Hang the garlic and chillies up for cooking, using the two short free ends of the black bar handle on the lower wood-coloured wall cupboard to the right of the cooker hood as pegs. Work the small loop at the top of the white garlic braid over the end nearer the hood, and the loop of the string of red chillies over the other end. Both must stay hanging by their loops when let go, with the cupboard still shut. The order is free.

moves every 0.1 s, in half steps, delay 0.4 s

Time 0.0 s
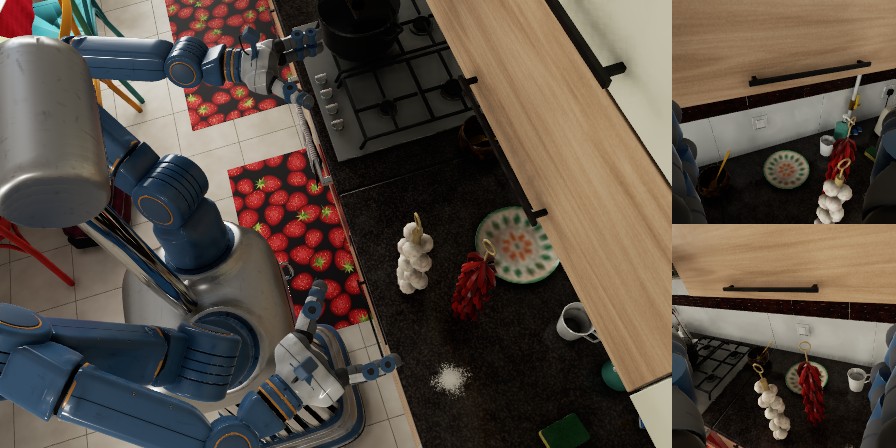C563 R489694302571507570567524430115t500428616i515570617m485570617e382666290 L472696420599507490490495401115t500572616i515429617m485429617e340694427

hold
R510508503510498509500 L507502504517498499500
R522520509527496523500 L518506510545494497500
R536530513539496531500 L529510513563494498500
R543538515542496534500 L535512515567496499500
R543542517540496533500 L537512515567496499500
R538540518538498532500 L535516515567498499500
R537540517538498534500 L534518512566500501500
R537542517540498535500 L535518508565502501500
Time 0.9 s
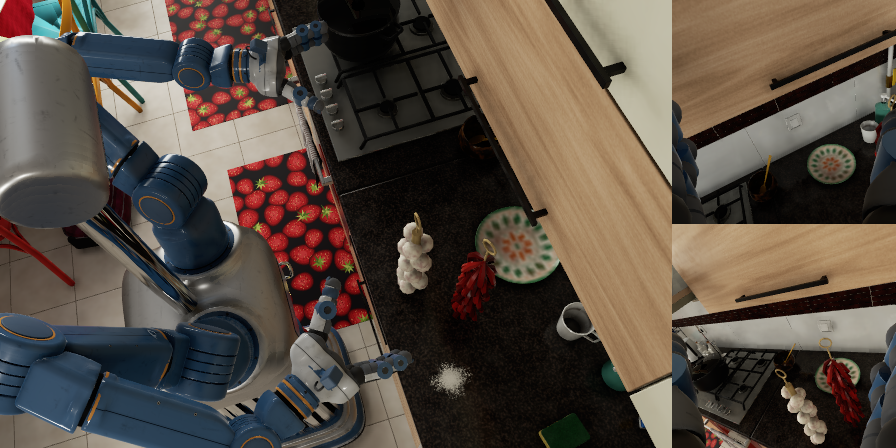C563 R495699304568504573562550440115t500428616i515570617m485570617e390663286 L476697423600508496494530405115t500572616i515429617m485429617e344687424

R537544517537498536500 L538522505565506501500
R538546518537498536500 L539528503566508503500
R538548520537500536500 L539532503566510503500
R533550521535500536500 L537534501565514505500
R531550522535500538500 L538538499563516504500
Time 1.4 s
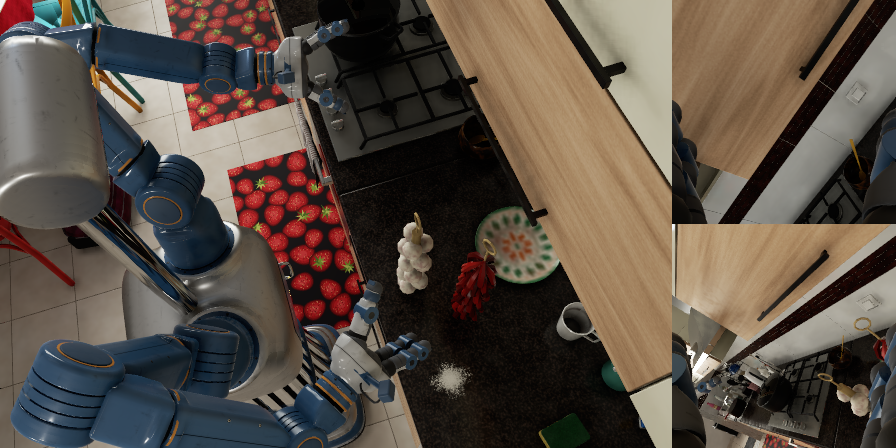C563 R506711309566497575541585467115t500428616i515570617m485570617e412659276 L486702426600509501494581441115t500572616i515429617m485429617e359671415

R532552520535502538500 L539544497564518503500
R531556522535502538500 L537550494562520502500
R530558524534502540500 L538556493561524504500
R529560523534504540500 L536560492561526504500
R526560525534504540500 L533566489560530501500
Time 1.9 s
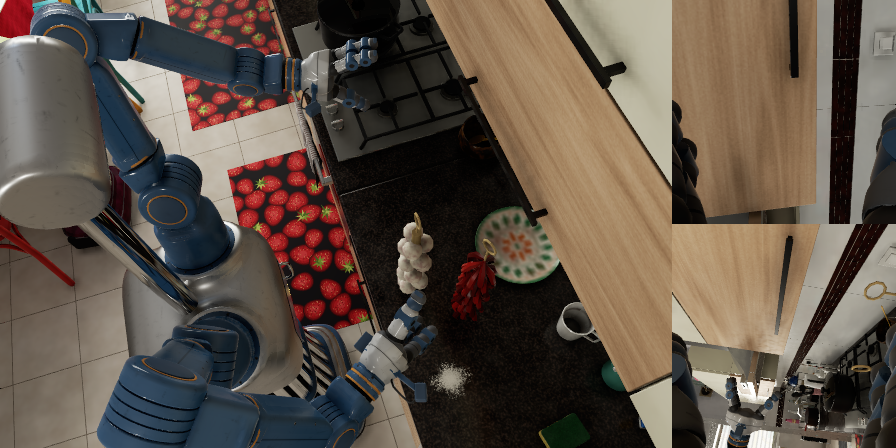C563 R515723314566495575511599497115t500428616i515570617m485570617e436661272 L496711426599513496487599495115t500572616i515429617m485429617e378662415

R524562526532504539500 L529572486556534500500
R522564525532506541500 L527578485554536500500
R519568527532506541500 L524584484553540497500
R517568528530506540500 L518588482550542494500
R515570527529508542500 L512594481546546493500
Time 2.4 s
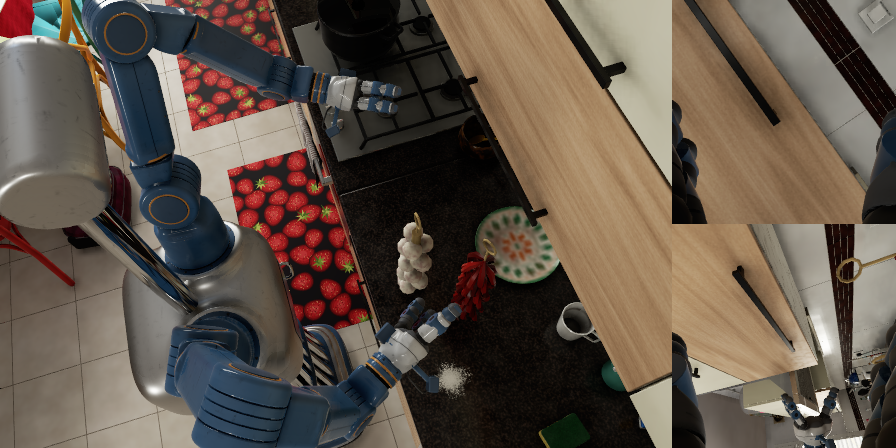C563 R524741321570497571471590533115t500428616i515570617m485570617e459669272 L507729423595522480493581559115t500572616i515429617m485429617e400661419

R512572529529508542500 L505598476543550490500
R508574530529510542500 L497600474538552486500
R503576530527510542500 L490602472532554483500
R501576532525510543500 L481604467526554476500
R497578532525512543500 L472606462519554472500
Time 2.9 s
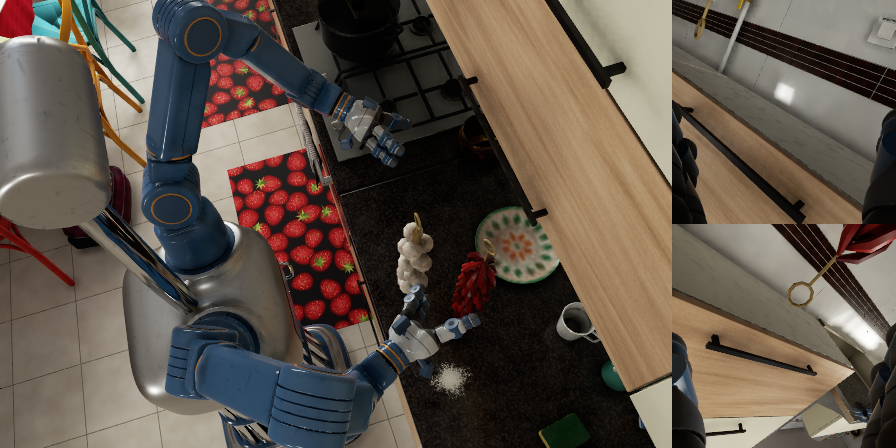C563 R529761329574505567444558558115t500428616i515570617m485570617e478681274 L512753419584533456528544586115t500572616i515429617m485429617e426669424

R493572529523512540500 L467596463513552471500
R493560523520510537500 L466580467505546470500
R493538515513506525500 L475550478501530477500
R494514507 L488520490501512490500
R496500501499500502500
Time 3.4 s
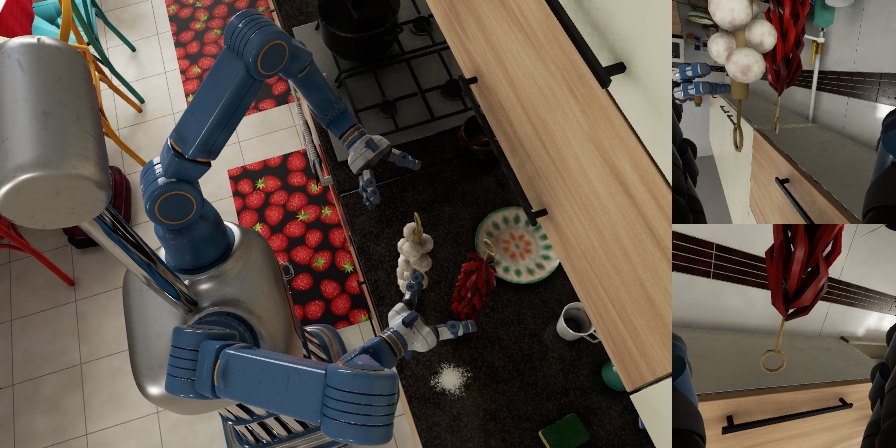C563 R529782338576519562435515575115t500428616i515570617m485570617e492697278 L508782410560532427574512566115t500572616i515429617m485429617e449690432

hold
hold
hold
R500500500
L499498502
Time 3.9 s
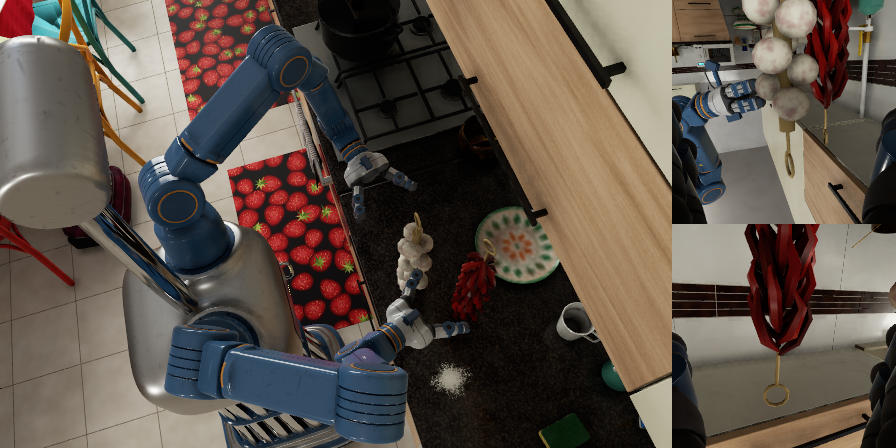C563 R528789341575526561437500578115t500428616i515570617m485570617e495703279 L503791406549526417586500551115t500572616i515429617m485429617e456704436

hold
hold
L500500500
hold
R503500503t500502500i500497500m500497500 L502500494t500498500i500504500m500503500
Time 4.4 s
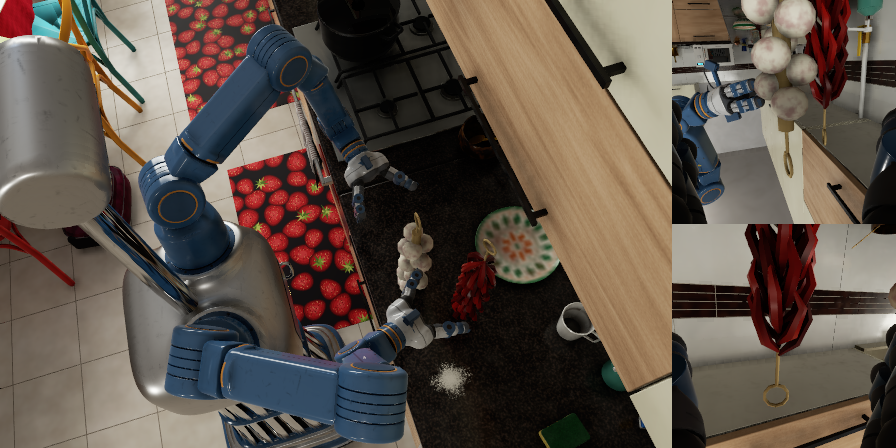C563 R528789341575526561437500578115t500428616i515570617m485570617e495703279 L504791406549526417586500551115t500572616i515429617m485429617e456704436

R519504514500502500500t500505500i500495500m500495500 L511504476t500495500i500505500m500505500
R536510527 L523510459t500495500i500505500m500505500
R548512535t500504500i500496500m500496500 L533512447t500495500i500504500m500504500
R555512540500502500500t500504500i500496500m500496500 L536512442t500495500i500504500m500504500
R554512541t500505500i500496500m500496500 L536514438t500495500i500504500m500504500
R551514540500502500500i500496500m500496500 L532514441t500496500i500504500m500504500
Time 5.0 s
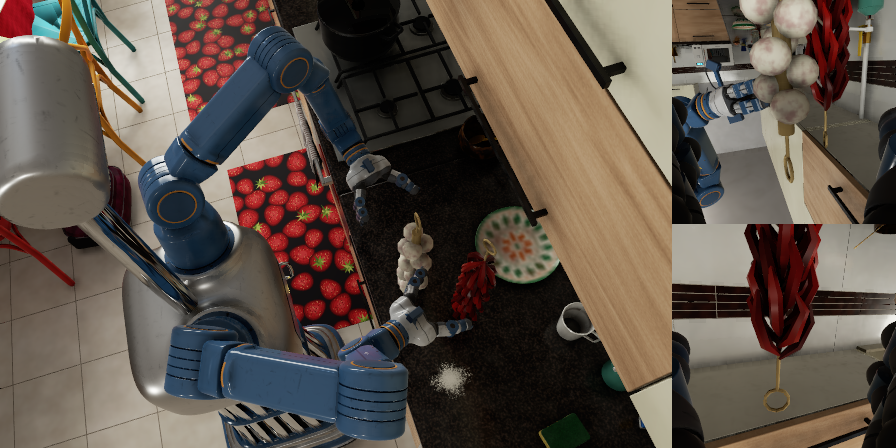C563 R531790343576526560438500578113t500431616i515567618m485567618e496704280 L505792403549526417586500551113t500569616i515434618m485433618e457704435

R547512537t500504500i500496500m500496500 L529512444t500496500i500504500m500504500
R541510531500502500500t500504500i500496500m500496500 L527510452t500496500i500504500m500504500
R532506524t500504500 L520508460t500496500i500504500m500504500
R522504517500502500500t500504500i500496500m500496500 L514506473t500496500i500504500m500504500
R510502509t500504500 L506502487t500496500i500504500m500504500
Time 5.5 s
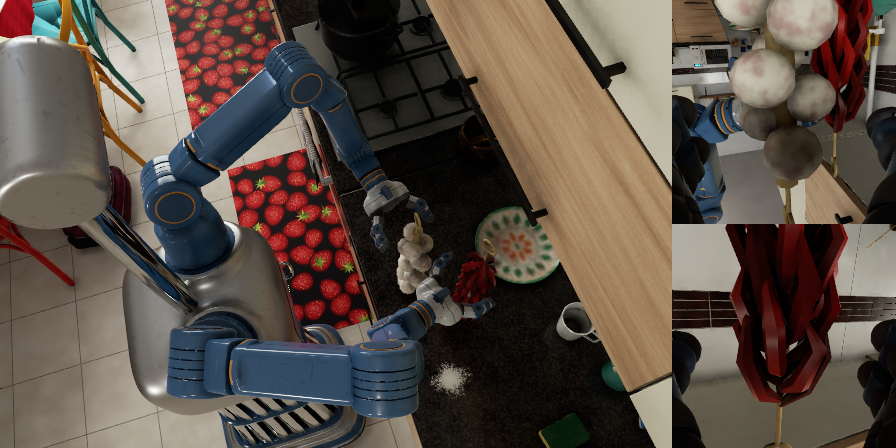C563 R546794354576526559439500579101t500438616i515561618m485561618e500709288 L515796387549526417586500551100t500562616i515439618m485439618e464708429

Rt500504500i500496500m500496500 Lt500496500i500504500m500504500
Rt500504500i500496500m500496500 L498498499t500496500i500504500m500504500
Rt500504500 Lt500496500i500504500m500504500
Rt500504500i500496500m500496500 Lt500496500i500504500m500504500
Rt500504500i500496500m500496500 Lt500496500i500504500m500504500
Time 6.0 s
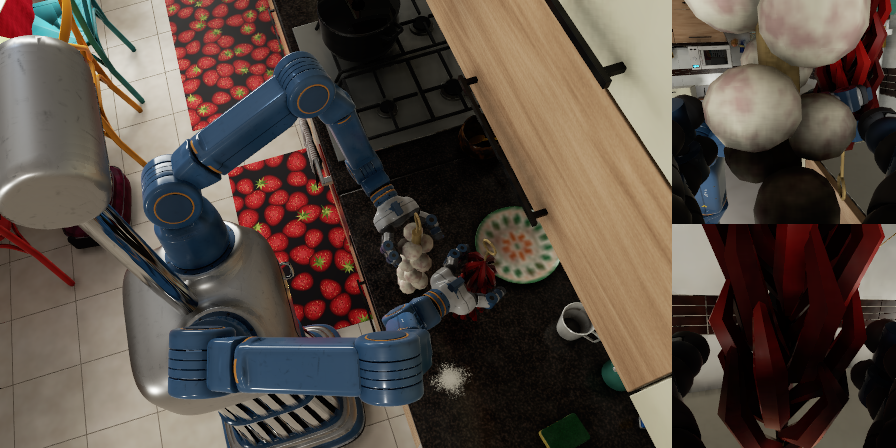C563 R553795359577526558440500580091t500443616i515556618m485556618e502712293 L520798379549526417586500551090t500557616i515445618m485444618e467710425

Rt500504500i500496500m500496500 Lt500496500i500504500m500504500
Rt500504500i500496500m500496500 Lt500496500i500504500m500504500
Rt500504500i500496500m500496500 Lt500496500i500504500m500504500
Rt500504500i500496500m500496500 Lt500496500i500504500m500504500
Rt500504500i500496500m500496500 Lt500501500i500499500m500504500
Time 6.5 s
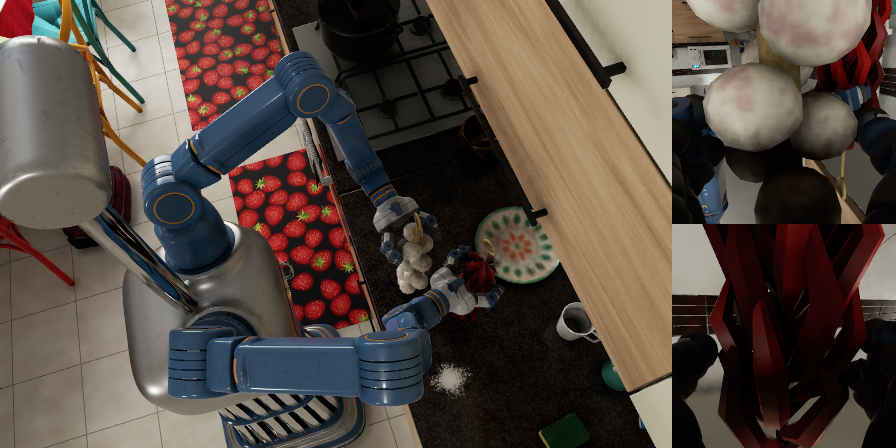C563 R553795359577526558440500580081t500448616i515551618m485551618e502712293 L520798379549526417586500551080t500551616i515450618m485449618e467710425

Rt500500499i500500499m500500499 Li500499500m500505500
Rt500505500i500496500m500496500
Rt500511499i500492500m500492500 Lt500496500i500503500m500502500
Rt500514498i500489499m500489499 Lt500489499i500507499m500505499
Ri500489499 Lt500484498i500512499m500509499
Rt500514497i500487498m500487498 Lm500510499
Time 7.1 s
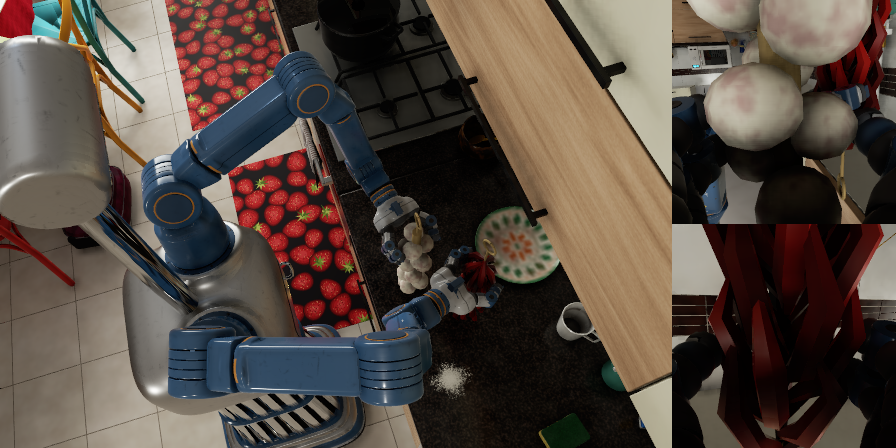C563 R553795359577526558440500580074t500452616i515548617m485548617e502712293 L520798379549526417586500551075t500550616i515451618m485455618e467710425

Ri500486498 Lt500485498i500513499m500512498
Rt500514498 Lm500513498
hold
hold
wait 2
L496500499e505500491
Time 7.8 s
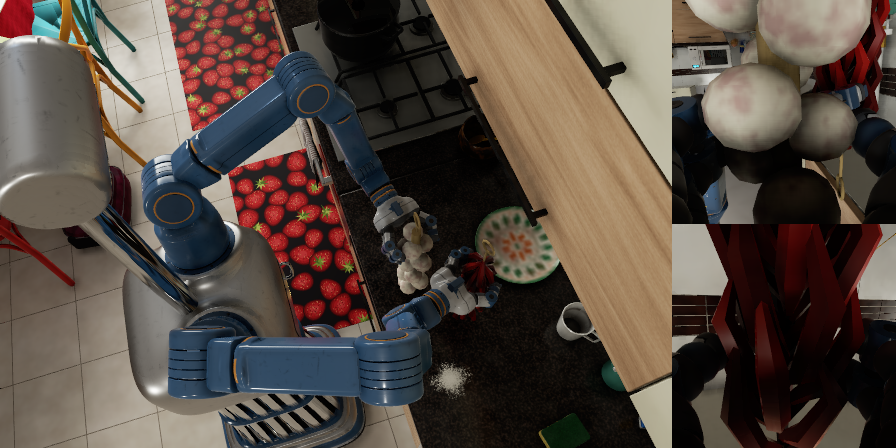C563 R553795359577526558440500580067t500456615i515546617m485545617e502712293 L520798379549526417586500551070t500546616i515453617m485456617e467710425

R498498499 Le505500491
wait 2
R498496501500498500500 L498496501
R498486501500492500500 L499476504500490500500
R498472499500486500500 L498454506500478500500
R499462496500482500500 L500438515501470498500
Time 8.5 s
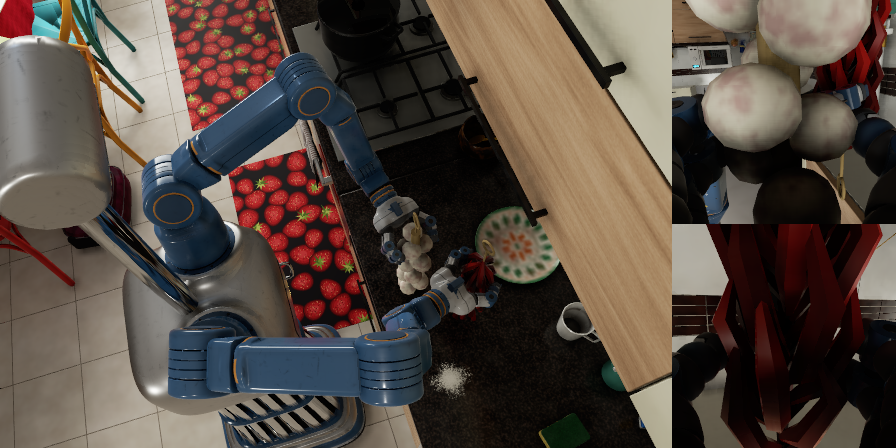C563 R553795359577526558440500580067t500456615i515546617m485545617e502712293 L519798379549526417586500551070t500546616i515453617m485456617e468710423

R500458492500478500500 L500436527500466500500
R503458490501476498500 L504446543500464500500
R505462489501476498500 L507462552500464500500
R508466488500476500500 L510470557501464498500
R510468486500478500500 L510472557501464498500
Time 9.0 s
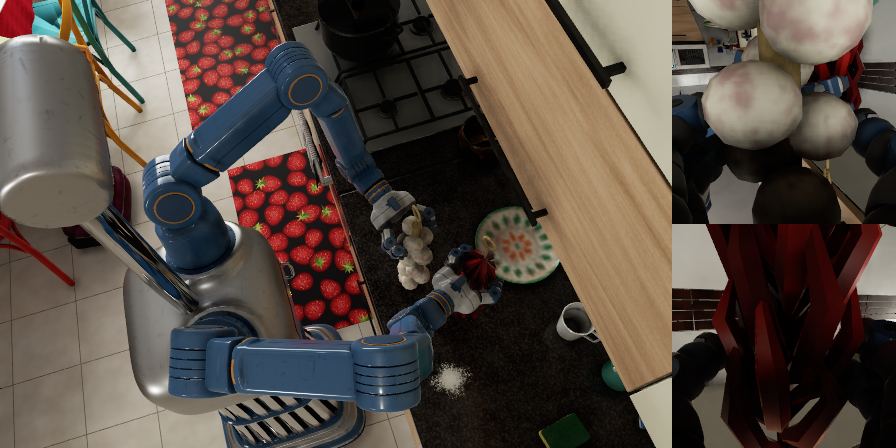C563 R553790359571526565433500574067t500456615i515546617m485545617e500708289 L520790381561526425578500563070t500546616i516453617m486456617e463702424

R510470482500478500500 L508472557500464500500
R510470482500476500500 L506472556500464500500
R512472481500476500500 L508470557500462500500
R512474481500476500500 L510470557501462498500i497513499m498512499
R510474480500476500500 L508472557501464498500
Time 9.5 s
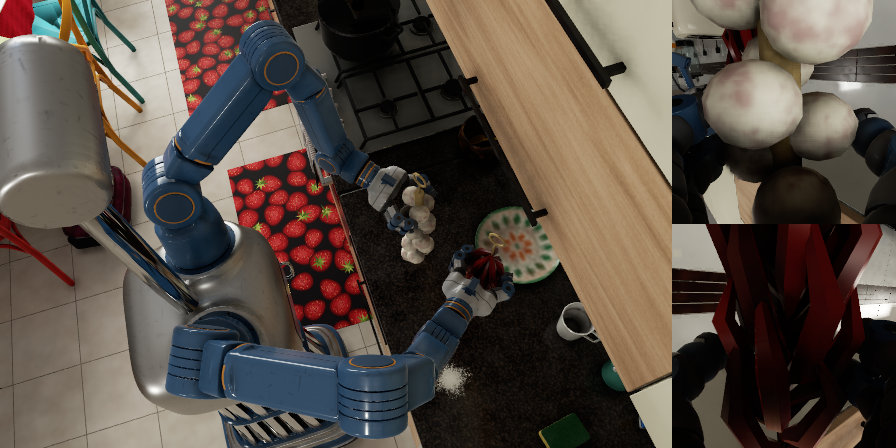C563 R555780356555526579418500557067t500456615i515546617m485545617e495702280 L522780395583526451551500586069t500546616i516453617m486456617e455691427

R512472481500476500500 L508472557500464500500
R512472483500476500500 L508472557500464500500
R509472484500476500500 L508472557500464500500
R510470486500478500500 L510470557500464500500
R512468489500478500500 L513468554500464500500
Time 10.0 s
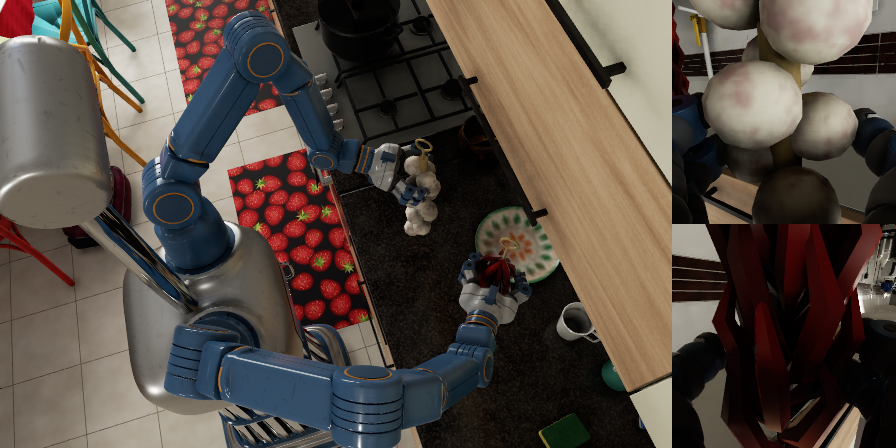C563 R559773350536526590407500537067t500456615i516546617m485545617e494701277 L525773411595526482518500598070t500546616i516453618m486456617e449685426

R511466491502476499500 L519466549500464500500
R511464493502476499500 L524460545501462498500
R511462497500478500500 L533454537501462498500
R510460501500478500500 L538452526500464500500
R507466504500482500500 L538454513500470500500
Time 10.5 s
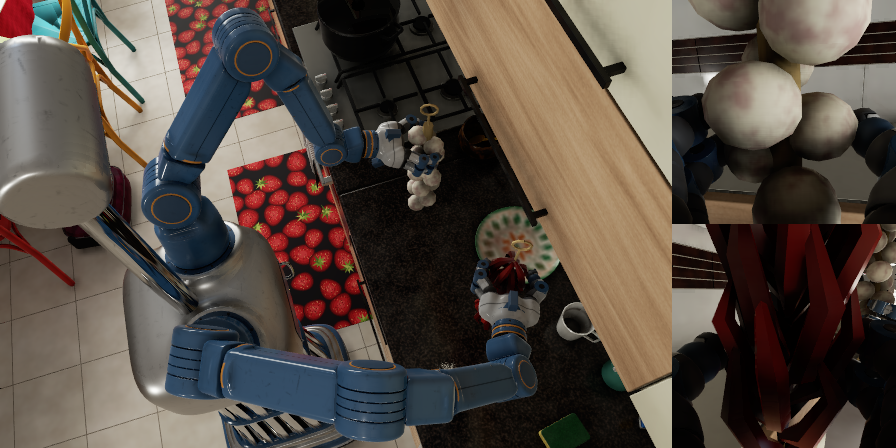C563 R563765346515526595401500516067t500456615i516546617m485545617e495703280 L528765426595526515484500599069t500546616i516453618m485456618e447680422

R505474504500486500500 L532462503500476500500
R501484502 L517478499500486500500
L502490499
hold
R496496501
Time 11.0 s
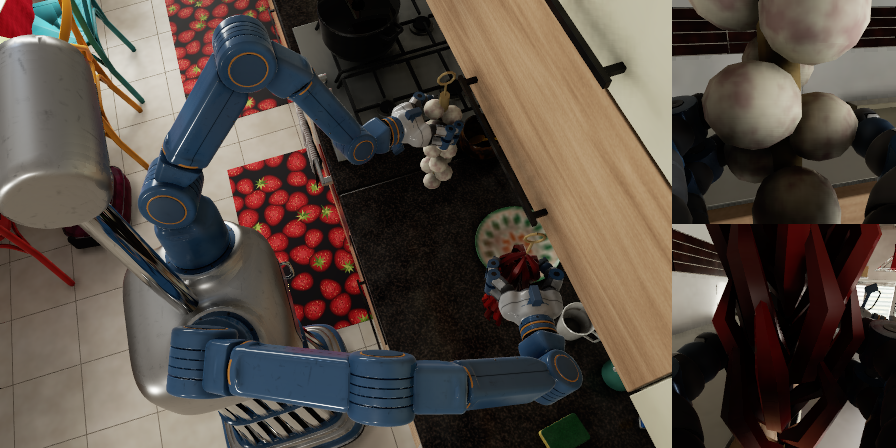C563 R566757346496526596400500496067t500456615i516546617m485545617e499708285 L536755435586526544455500589069t500546616i516453618m485456618e448676413

hold
hold
L499496498
L497496497
hold
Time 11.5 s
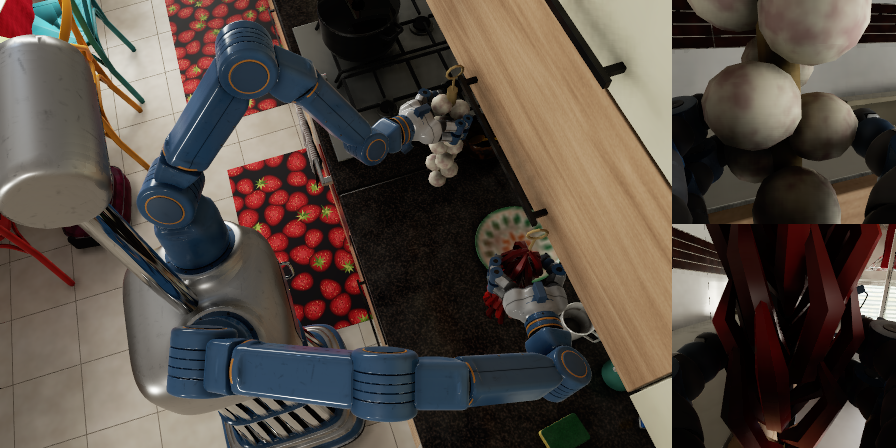C563 R566754346492526596400500492067t500456615i516546617m485545617e500709286 L540752436582526551447500585070t500546616i515453618m485456618e449676410

hold
hold
R498498506 L502494492502500501500
R497498516 L508492486
R494498519 L508494481
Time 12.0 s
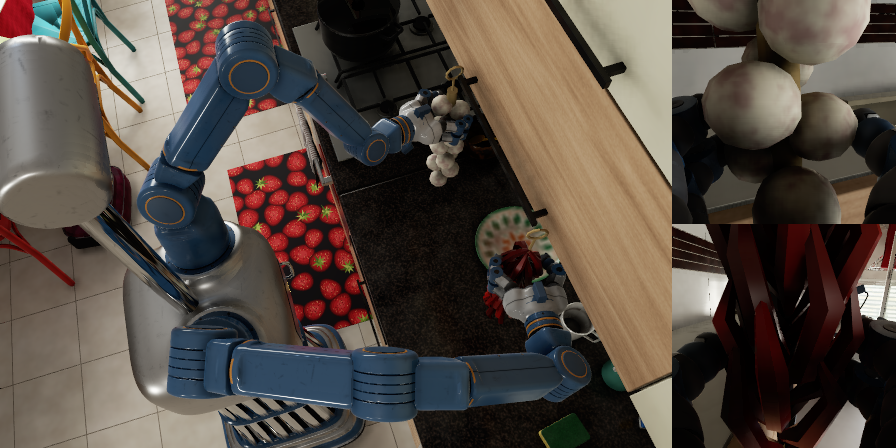C563 R566754346492526596400500492067t500456615i516546617m485545617e500709286 L540752436582526551447500585070t500546616i515453618m485456618e449676410

R493498517 L505496483501498498500
R493498517m498488499 L503498482
R493500517 L501498484
R495504509 L499502489
R497506503 L499506496
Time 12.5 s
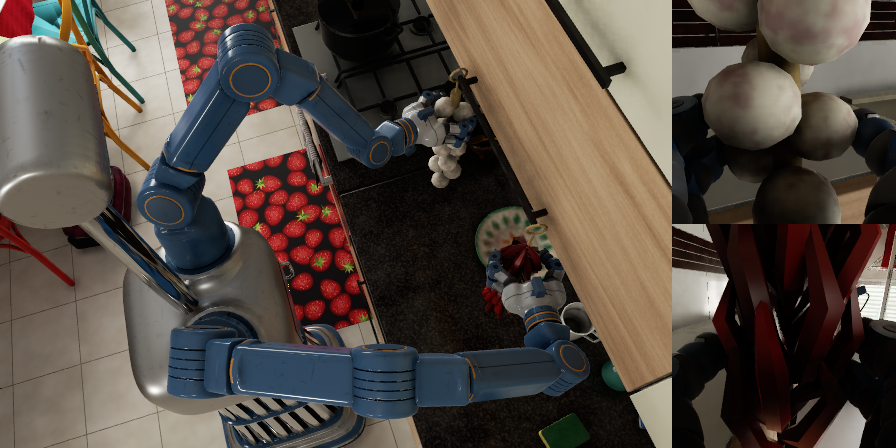C563 R566755349492526596400500492067t500456615i516546617m485545617e500709288 L542752433582526551447499585069t500546616i515453618m485456618e450676408

R498504499
hold
L496496499
hold
R496498499
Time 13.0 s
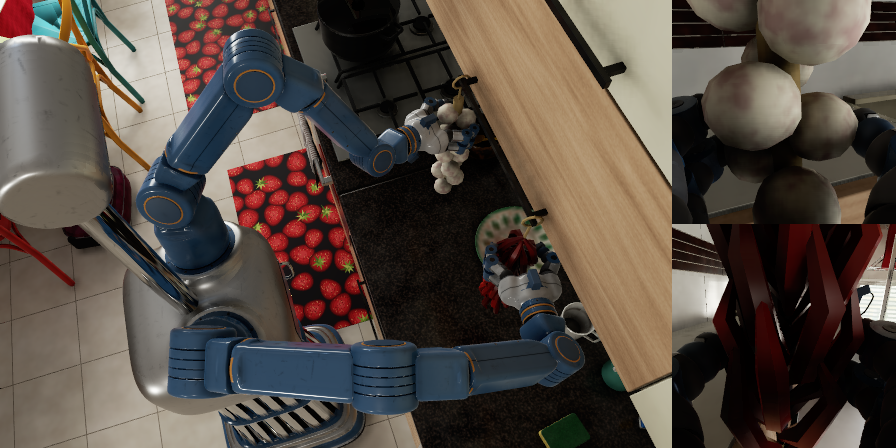C563 R565756353492526596400500492067t500456615i515546617m484545617e500709289 L543753430582525552446500584069t500546616i515453618m485456618e452677406

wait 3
L496496499
hold
hold
Rt500510499i500490499m500491499 L498498499t500489499i499510499m499509499
Rt500503500i500497500m500497500 Lt500496500i500503500m500503500
Rt500499500i500501500m500501500 Lt500501500i500499500m500499500
Rt500499500 Lt500501500
Rt500499500i500502500m500502500 Lt500502500i500498500m500498500
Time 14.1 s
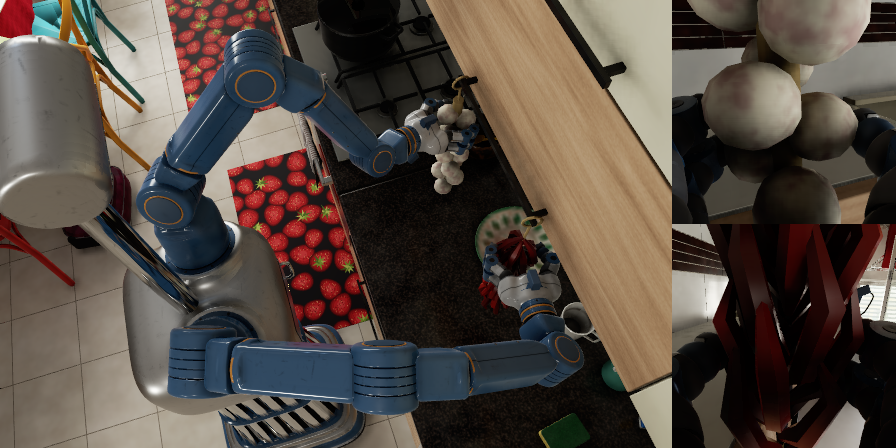C563 R565756353492526596400500492067t500456615i515546617m484545617e500709289 L543753430582525552446500584069t500546616i515453618m485456618e452677406

Rt500498500i500502500m500502500 Lt500502500i500498500m500498500
Rt500494500i500506500m500505500 Lt500506500i499494500m500493500
Rt500487500i500512500m500512500 Lt500513500i499489500m500488500
Rt500482500i500516500m500515500 Lt500516500i500485500m500485500
Rt500481500i500516500m500516500 Lt500518500i500483500m500482500
Ri500513499m500512500 Lm500486500
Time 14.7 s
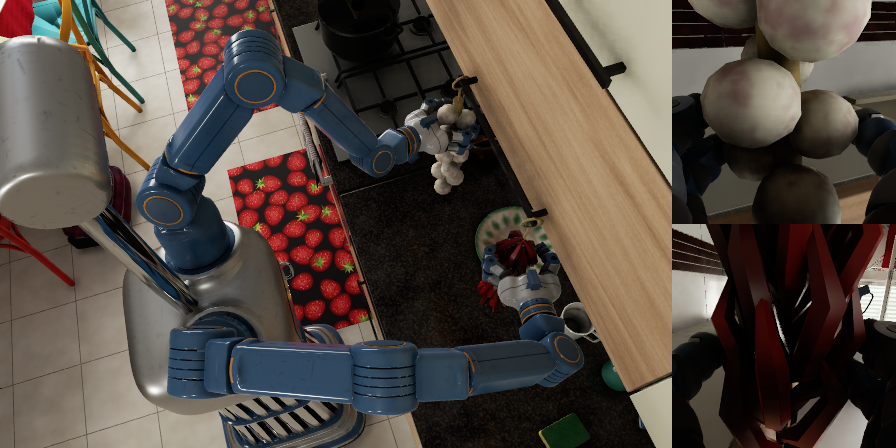C563 R565756353492526596400500492073t500453616i515549617m485548617e500709289 L543753430582525552446500584074t500549616i516451618m485453618e452677406

Li500493499m500491499
Rt500497500i500504500m500505500 Lt500503499m500496499
Rt500498500m500503500
hold
hold
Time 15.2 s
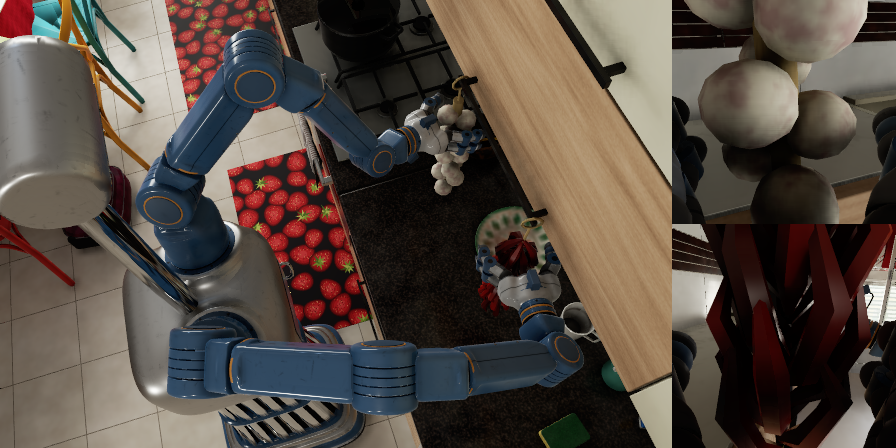C563 R565756353492526596400500492111t500432616i515567618m485565618e500709289 L543753430582525552446500584114t500569617i515432618m485434618e452677406

R499500496i500499500 L496498499
R501500484 L484498491
R502500465 L468498480
R502498444 L453498469
R503498428 L439498461
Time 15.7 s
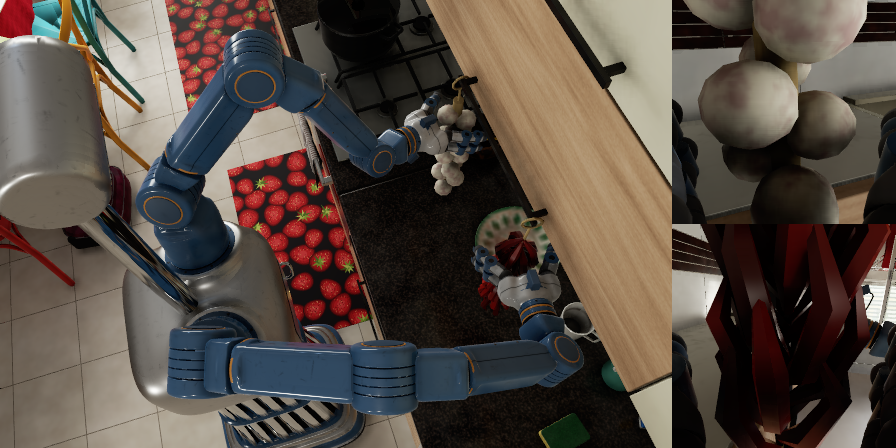C563 R565756353492526596400500492115t500428616i515571617m485570617e500709289 L542753430582525552446500584115t500571616i515430617m485430617e452677406

R506498416 L428500455
R506500410 L425500452
R507500408 L423500452e475480492
R508500412 L424498454
R506500425 L433498459
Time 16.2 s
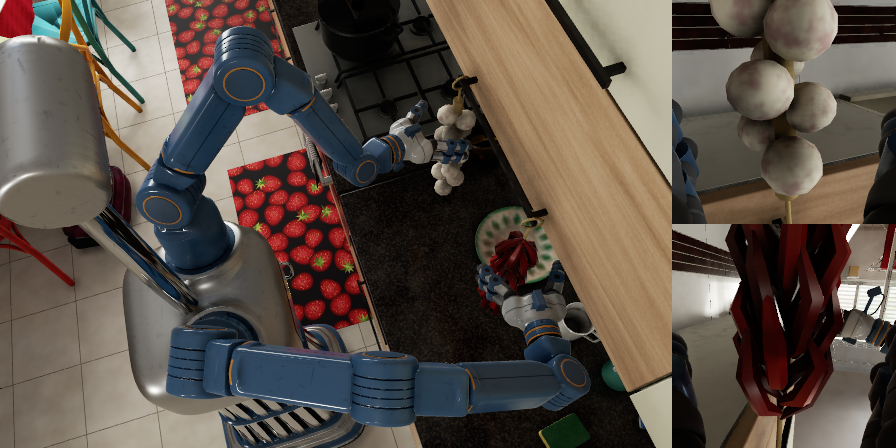C563 R566756341492526596400500492115t500429616i515570617m485570617e500710284 L533753424582525552447500585115t500571616i515430617m485430617e448673405

R504498439 L447500467
R502500465 L470500481
R501500490 L491500495
hold
L499500502
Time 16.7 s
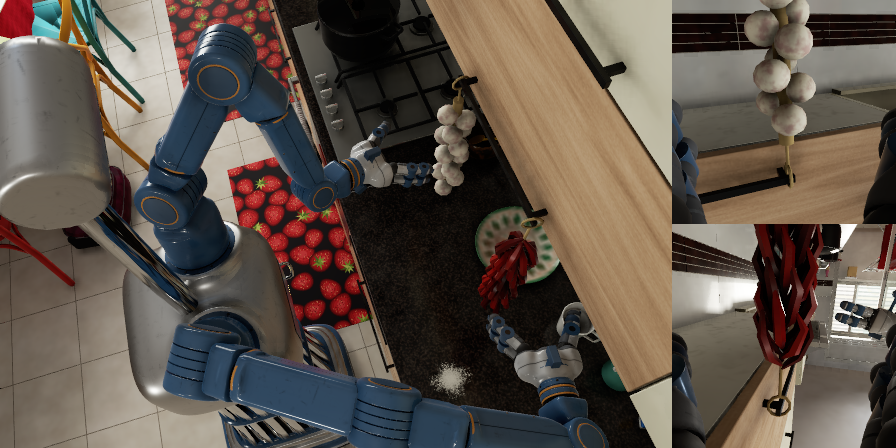C563 R568756317492526596400500492115t500429616i515570617m485570618e500718276 L512753411582525552447500585115t500571616i515430617m485430617e442668401

hold
hold
hold
L501500498
hold
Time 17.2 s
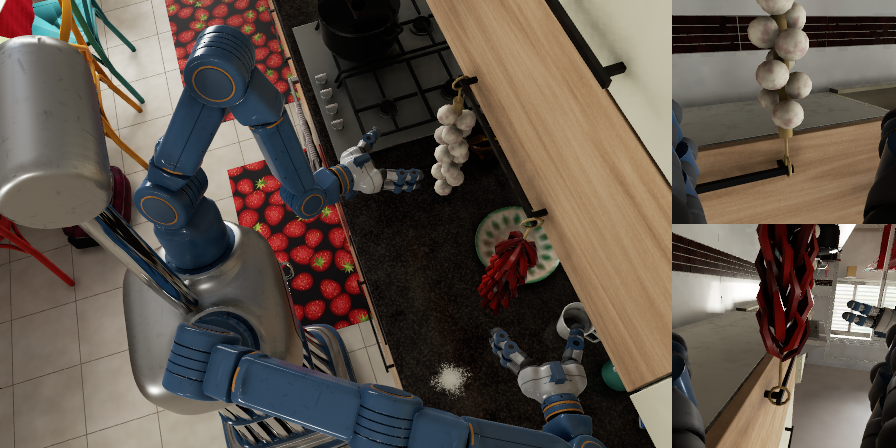C563 R569756313492526596400500492115t500429616i515570617m485570618e500720274 L509753409582525552446500584115t500571616i515430617m485430617e441668400

hold
hold
hold
hold
hold
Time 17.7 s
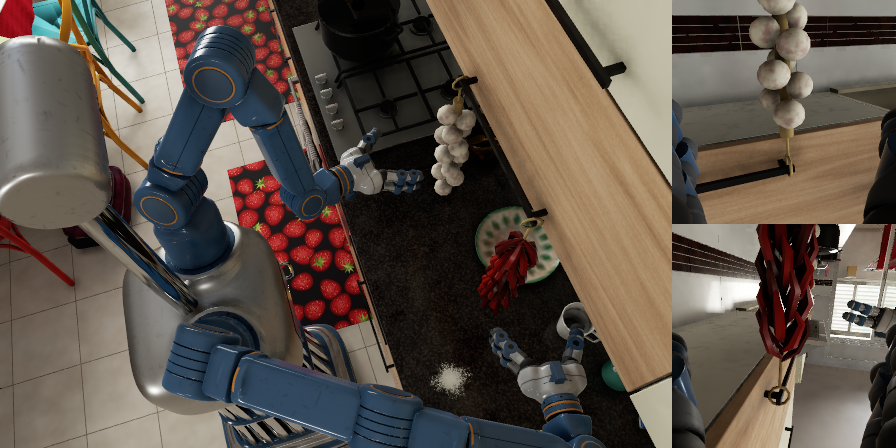C563 R569756313492526596400500492115t500429616i515570617m485570618e500720274 L509753409582525552446500584115t500571616i515430617m485430617e441668400

hold
hold
hold
hold
hold
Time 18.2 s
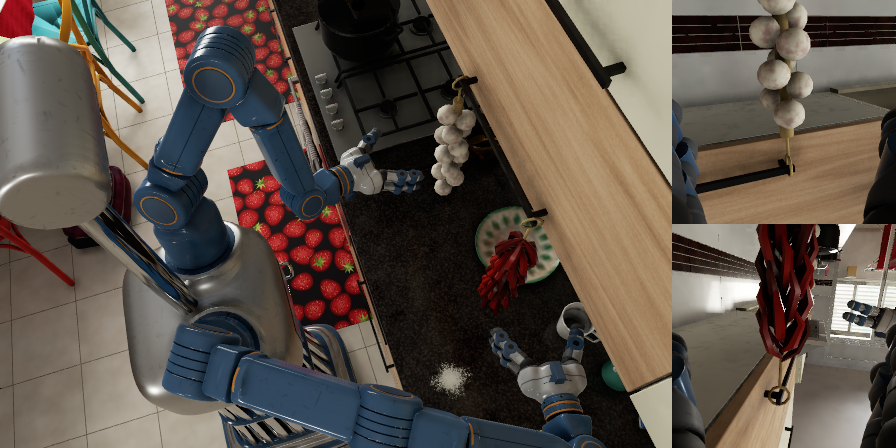C563 R569756313492526596400500492115t500429616i515570617m485570618e500720274 L509753409582525552446500584115t500571616i515430617m485430617e442668400

hold
hold
hold
hold
hold
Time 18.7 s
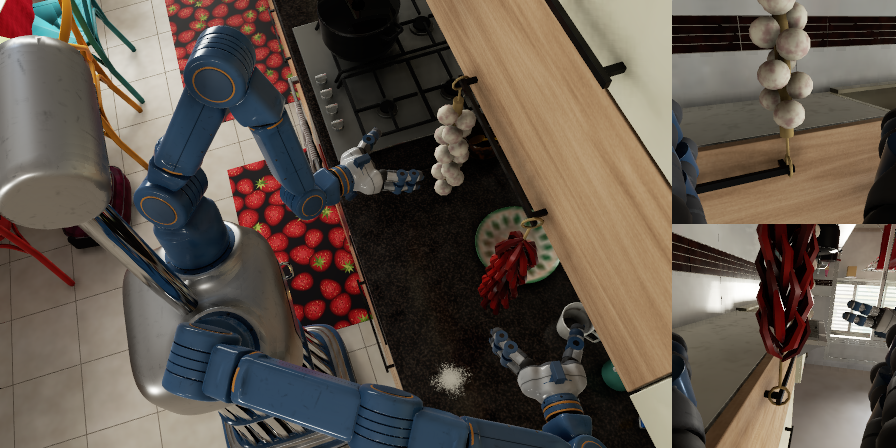C563 R569756313492526596400500492115t500429616i515570617m485570618e500720274 L509753409582525552446500584115t500571616i515430617m485430617e442668400

done
